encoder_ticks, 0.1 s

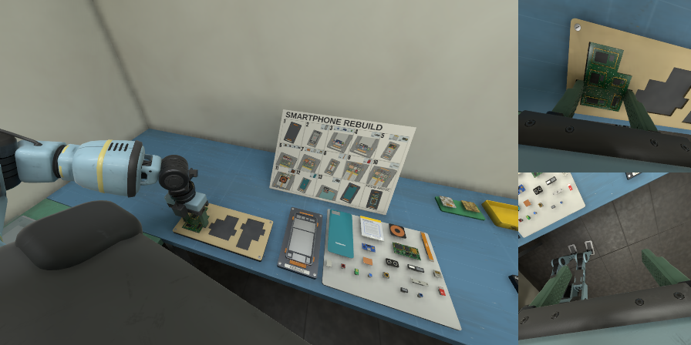R joints 21 117 14 124 120 -86 36, 334 -384 1141, 0 0 -100, 0 -100 0, 110. L joints 109 78 -116 120 78 -65 54, 358 389 844, -1 -4 -100, 18 -98 4, 63. Torso joints 458. Base. Head 29 43. Camera 154 39 1380, 64 35 -68, 48 -88 0
2290,3380,2204,3463,3417,1067,2462,110,3284,2938,729,3408,2930,1305,2661,63,458,0,0,2048,2373,2537

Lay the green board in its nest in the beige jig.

2289,3381,2204,3463,3417,1068,2461,110,3282,2944,729,3412,2920,1312,2662,59,458,0,0,2048,2373,2537
